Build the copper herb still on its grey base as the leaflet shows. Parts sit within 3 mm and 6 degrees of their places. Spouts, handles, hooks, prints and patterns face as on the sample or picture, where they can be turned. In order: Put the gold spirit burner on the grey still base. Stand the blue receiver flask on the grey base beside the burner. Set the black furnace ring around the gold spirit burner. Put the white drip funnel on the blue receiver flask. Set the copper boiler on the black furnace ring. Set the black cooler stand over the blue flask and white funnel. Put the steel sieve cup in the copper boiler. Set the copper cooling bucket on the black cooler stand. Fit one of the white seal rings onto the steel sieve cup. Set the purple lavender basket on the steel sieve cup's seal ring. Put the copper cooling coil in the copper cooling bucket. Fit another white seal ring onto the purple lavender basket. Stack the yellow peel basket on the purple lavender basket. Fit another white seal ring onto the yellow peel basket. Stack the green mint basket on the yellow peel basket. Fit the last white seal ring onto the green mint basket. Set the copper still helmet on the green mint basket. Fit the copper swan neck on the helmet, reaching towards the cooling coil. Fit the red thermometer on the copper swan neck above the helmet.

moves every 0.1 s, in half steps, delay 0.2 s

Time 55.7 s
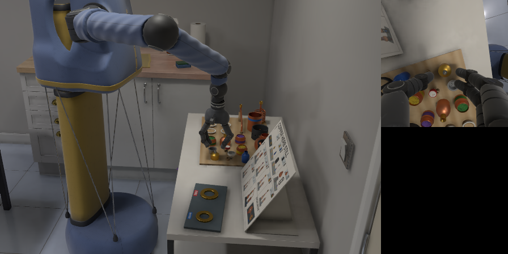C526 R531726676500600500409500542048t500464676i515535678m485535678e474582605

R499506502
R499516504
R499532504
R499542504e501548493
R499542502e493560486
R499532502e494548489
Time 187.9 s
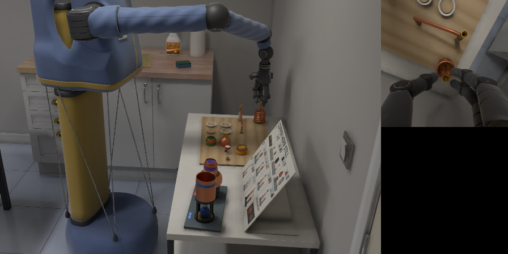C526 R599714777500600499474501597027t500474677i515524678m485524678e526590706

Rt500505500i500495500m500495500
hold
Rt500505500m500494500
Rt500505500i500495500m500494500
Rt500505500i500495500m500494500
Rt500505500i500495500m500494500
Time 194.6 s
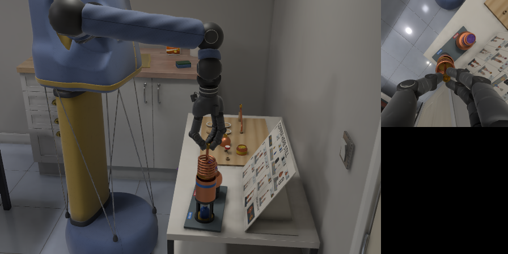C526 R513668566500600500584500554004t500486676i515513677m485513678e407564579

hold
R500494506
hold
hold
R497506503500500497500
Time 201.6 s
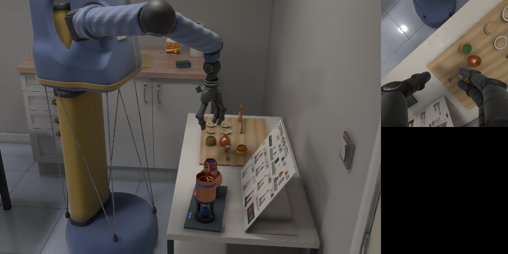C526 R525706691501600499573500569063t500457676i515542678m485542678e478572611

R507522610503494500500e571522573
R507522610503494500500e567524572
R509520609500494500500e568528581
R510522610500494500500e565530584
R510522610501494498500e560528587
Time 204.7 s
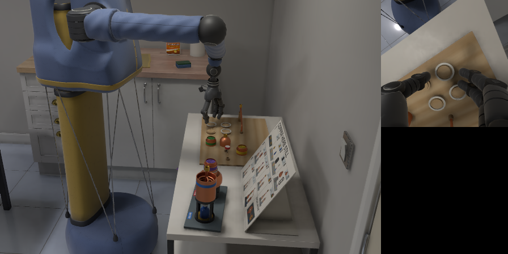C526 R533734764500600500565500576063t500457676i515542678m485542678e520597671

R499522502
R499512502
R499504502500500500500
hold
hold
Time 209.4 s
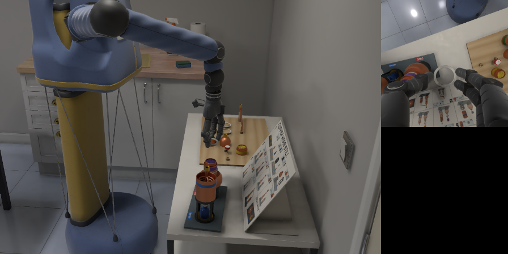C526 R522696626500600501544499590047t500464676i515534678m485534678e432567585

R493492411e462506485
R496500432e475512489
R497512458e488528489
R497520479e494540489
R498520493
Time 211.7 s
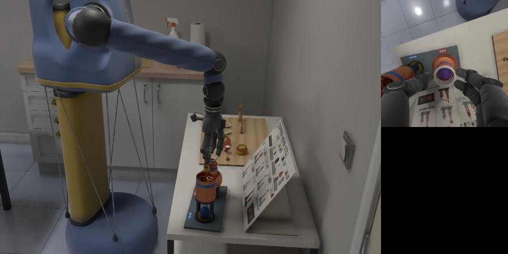C526 R520700603500600500543500590047t500464676i515534678m485534678e423573580

R497518503502500501500
R499520502
R500516503
R499510504
R499502504
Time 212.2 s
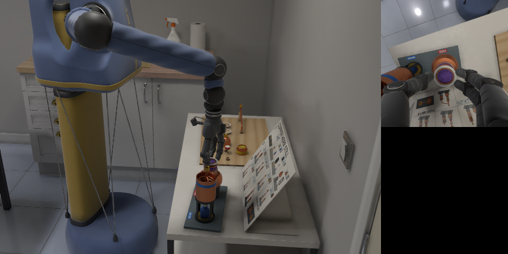C526 R520705603499600500543500590047t500464676i515534678m485534678e425576580

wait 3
Rt500502500i500499500m500499500
Rt500499500i500499500m500499500
Rt500498500i500502500m500502500
Rt500497500i500503500m500503500
Rt500496500i500505500m500505500
Rt500494500i500507500m500507500
Ri500505500
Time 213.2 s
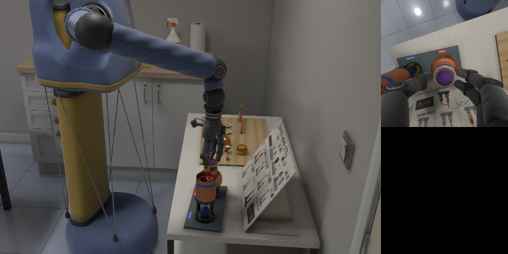C526 R520705603499600500543500590052t500462676i515536678m485536678e425576580

hold
hold
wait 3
R497486503
R499472504
R504452511
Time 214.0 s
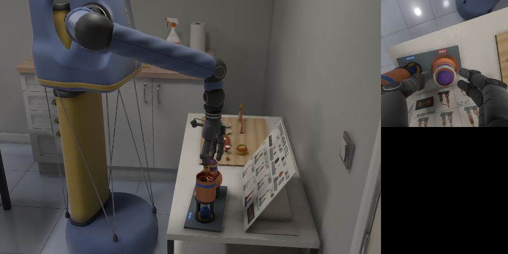C526 R520705603499600500543500590062t500457676i515542678m485542678e424576580

R509440526e509474508
R523450555e534472516
R539472582e560482523
R546496596499498502500e573492526
R546510596e574500528
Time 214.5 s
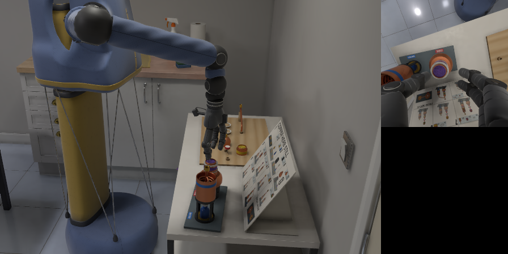C526 R524694611500600500543500590062t500456676i515542678m485542678e430570583

R544516595500498500500e576508529
R542518595e574510531
R542520595501498498500e576514535
R543518596e573512538
R543518596e575512542
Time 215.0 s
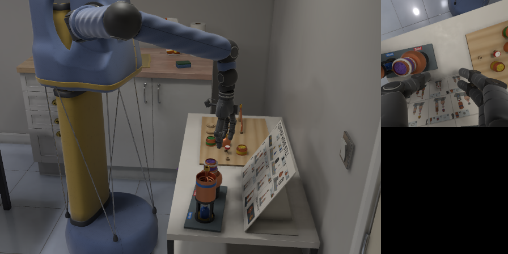C526 R536698636499600499542501591062t500456676i515542678m485542678e451570592

R544518595501498498500e575516545
R543520594e575520547
R543520594e573522548
R542520595501498498500e573522553
R542524595e573522559
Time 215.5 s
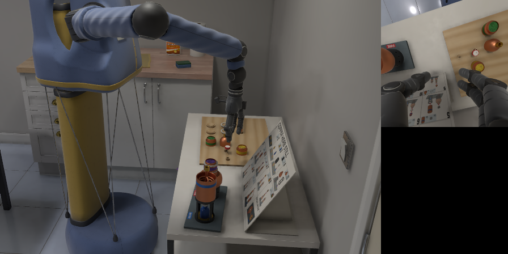C526 R549704660499600500541501591062t500456676i515542678m485542678e472573605

R541532592
R540542585498498499500
R533560569
R523570555
R514566533e530550526
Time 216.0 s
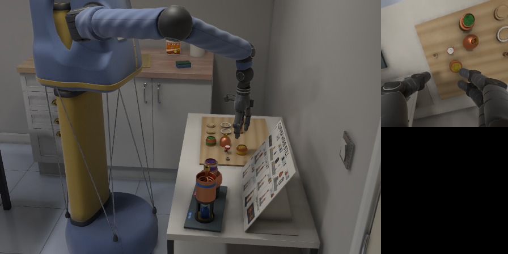C526 R560713684499600499539501592062t500456676i515542678m485542678e491581621

R505552515e517534515
R500532506
R499514504
R497504503501500498500
R499500502
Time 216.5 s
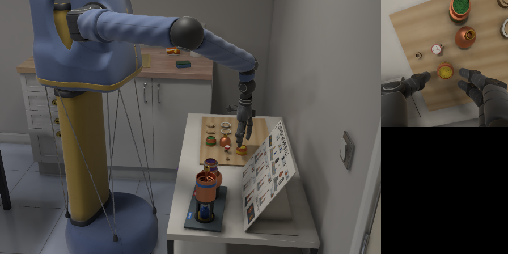C526 R563728690499600499539501592062t500456676i515542678m485542678e496589626

hold
hold
hold
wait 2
R497504503
R497514503
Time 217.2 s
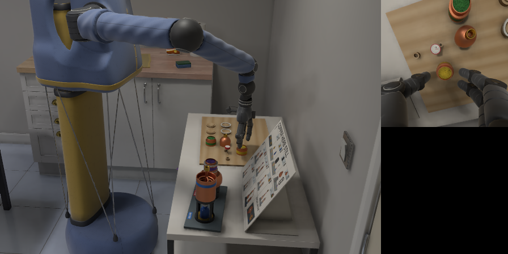C526 R563728690500600500539500592062t500456676i515542678m485542678e495589625

R499528502
R500536503
R499536502
R499528502
R499516502
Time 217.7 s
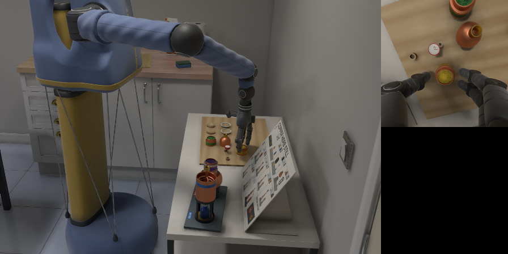C526 R563736690499600500539500592062t500456676i515542678m485542678e496595626

R497508503
hold
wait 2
Rt500505500i500495500m500495500
hold
Rt500505500i500495500m500495500
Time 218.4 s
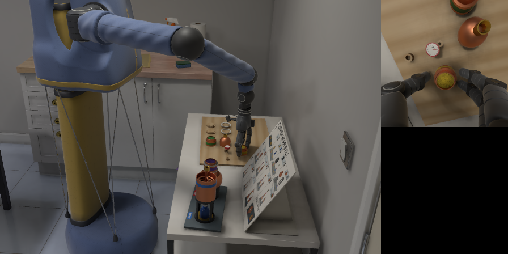C526 R563739689500600500539500592062t500457676i515542678m485542678e496597626

Rt500505500i500494500m500495500
Rt500505500i500494500m500495500
Rt500505500i500494500m500495500
Rt500505500i500494500m500495500
Rt500499500i500499500m500499500
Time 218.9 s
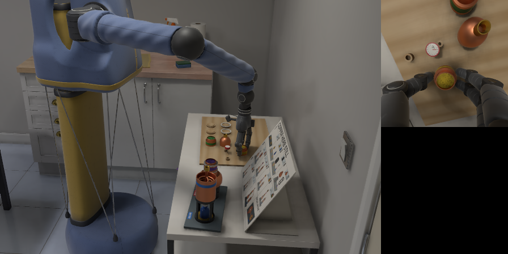C526 R563739689500600500539500592046t500465677i515533678m485534678e496597626

Rt500505499i500496499m500497499
Rt500511497i500492497m500493498
Rt500515496i500489497m500490498
hold
Rt500514496i500489497m500490497
hold
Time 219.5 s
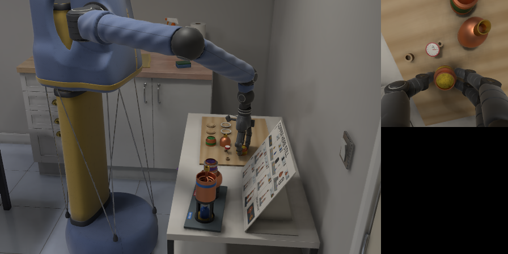C526 R563739689500600500539500592042t500467676i515531678m485532678e496597626

hold
R500486503
R499472502e498480499
R494446495
R489426485
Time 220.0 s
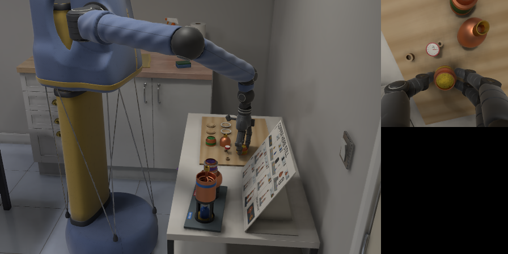C526 R563737690500600500539500592042t500467676i515531678m485532677e496597626

R482414466
R474412451e455444458
R465418434
R461430423
R458440415
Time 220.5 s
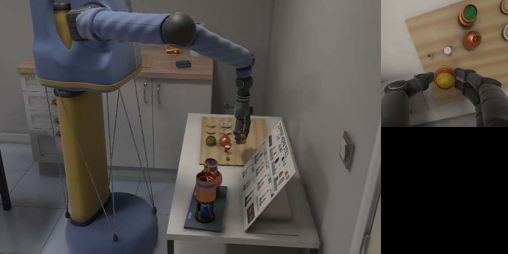C526 R558716679501600500539500592042t500467676i515531678m485532677e485581616

R456448414e427468444
R453456411e427474447
R453462408e423478448
R451468407e422486450
R451470407e420492451
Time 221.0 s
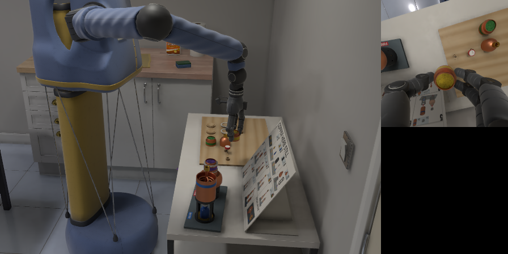C526 R546703655501600500539500592042t500467676i515531678m485532677e464572600

R453468405e418490454
R450472406e419494459
R450472406e420498461
R453474405e420500464
R453478405e421500468
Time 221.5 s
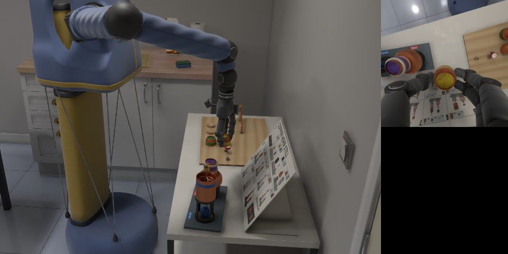C526 R532696629500600501539499592042t500467676i515531678m485532677e441570587

R452482410e426504472
R460486425e442510478
R469496441e458510484
R480504462497500500500e474508490
R487512478
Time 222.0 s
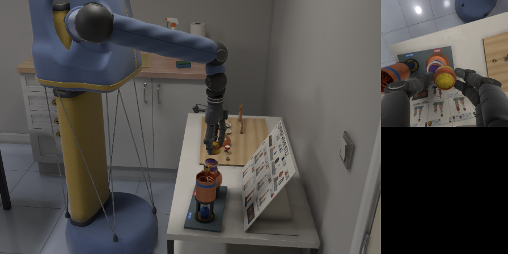C526 R521693606500600501539499592042t500467676i515531678m485532677e423571581

R494514492
R497510500
R500504503
hold
hold
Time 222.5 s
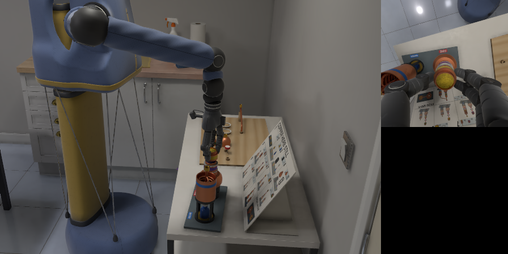C526 R520697603500600500539500592042t500467676i515531678m485532677e422572580

R497496503
hold
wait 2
R499502504
R499510504
R500516503502500501500
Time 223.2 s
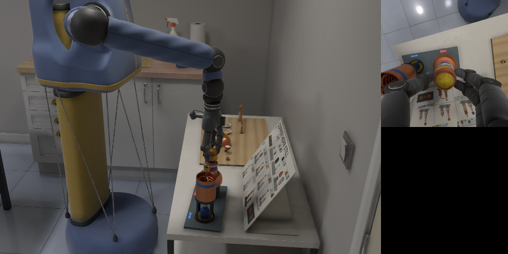C526 R520697603500600500539500592042t500467676i515531678m485532677e422572580

R499518502
R499514502
R497506503
R499500504
hold
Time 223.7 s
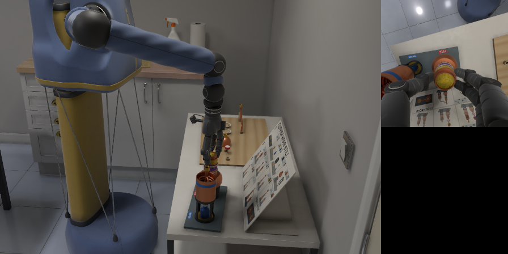C526 R520701603499600501539500592042t500467676i515531678m485532677e423575580

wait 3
Rt500511497i500492498m500493499
Rt500504499i500497499m500497499
Rt500499500i500501500m500501500
Rt500498500i500502500m500502500
Rt500497500i500503500m500503500
Rt500496500i500504500m500504500
Rt500493500i500508500m500507500
Ri500506500
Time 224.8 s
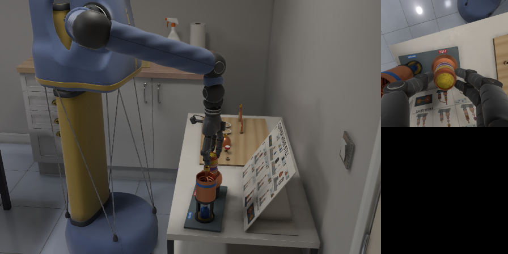C526 R520702603499600501539500592047t500464676i515534678m485534678e423575580

hold
hold
hold
hold
R499486502t500499500i500502500m500502500
R497470503
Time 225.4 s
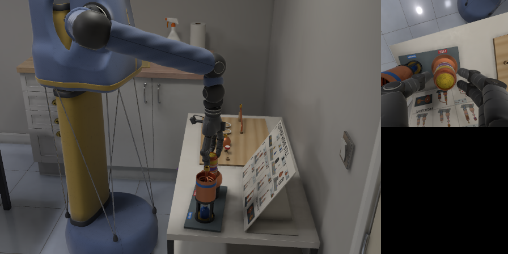C526 R520702603499600501539500592060t500458676i515540678m485541678e423575580

R497444503e490476502
R501424508e495466506
R505420534
R511436563
R516470588499502502500
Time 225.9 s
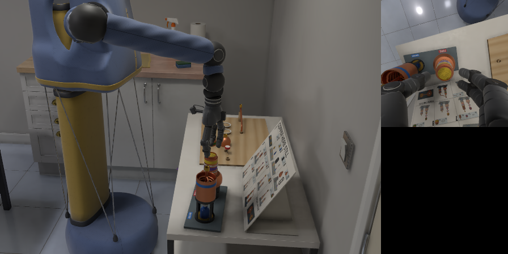C526 R520687606500600501539499592062t500457676i515542678m485542678e421568581

R518504604499504502500e559494520
R520520608500504500500e565500523
R520520608500504500500e561500522
R517520608503506500500e564506524
R517520608503506500500e567508527
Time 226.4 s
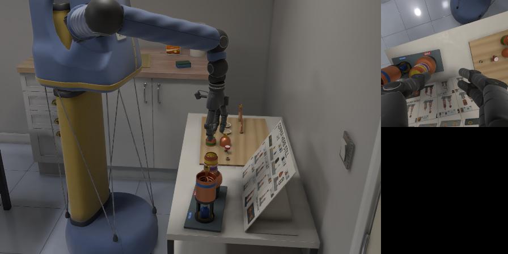C526 R526687631500600499542501591062t500457676i515542678m485542678e436565586

R517518608500506500500e570510529
R517520608500506500500e573514532
R519520609501506498500e573512538
R520520608501508498500e574512541
R517520608503508500500e572518542
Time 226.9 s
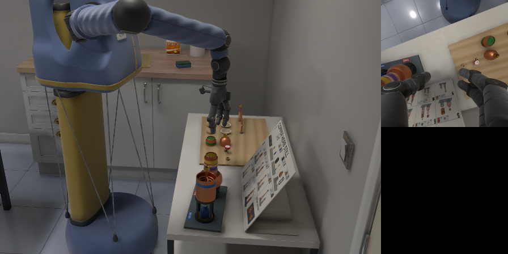C526 R531693660500600499547501588062t500457676i515542678m485542678e456566596

R517520608503506500500e574518549
R518520607501506498500e573520550
R518518607500506500500e576518559
R517518608500506500500e575520560
R519520609501506498500e571524562
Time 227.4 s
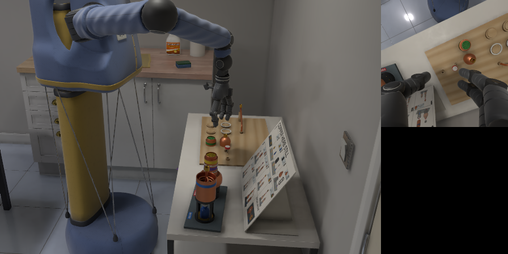C526 R537699688499600499553501585062t500457676i515542678m485542678e477569611

R517522608501506498500e568526565
R518520607501506498500e565524568
R518520607500506500500e564526569
R518520607500506500500e563528577
R520520608501506498500e559530578
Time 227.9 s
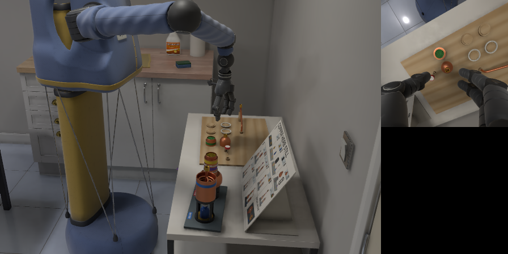C526 R542705716500600500558501581062t500457676i515542678m485542678e497575631

R517520608501506498500e555528580
R518520607501506498500e552528586
R517522608501506498500e548530585
R518522607501506498500
R516530600
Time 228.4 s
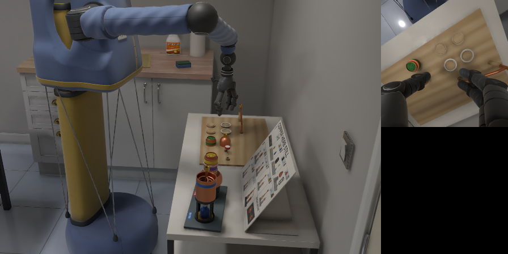C526 R548711744500600500563500578062t500457676i515542678m485542678e512581654

R514556578498502499500
R511576555500502497500e525558556
R505576531501502498500e515554532
R501560511
R499538502
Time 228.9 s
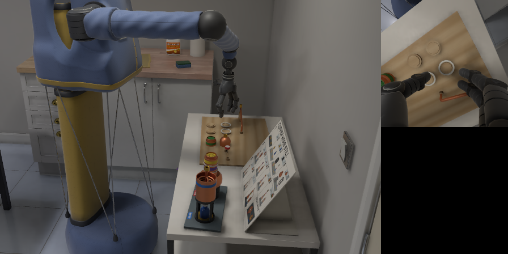C526 R551727762499600499565501576062t500457676i515542678m485542678e520594672

R497520500
hold
hold
hold
hold
hold
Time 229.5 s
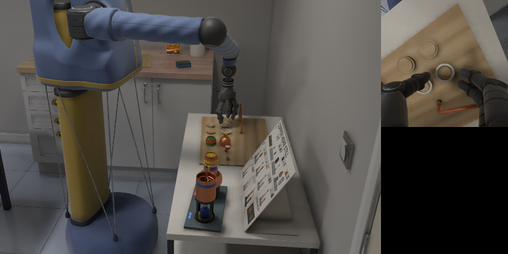C526 R551733762500600500565500576062t500457676i515542678m485542678e521598673

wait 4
R499500502
hold
hold
hold
R499508502
R499518502
R499528502
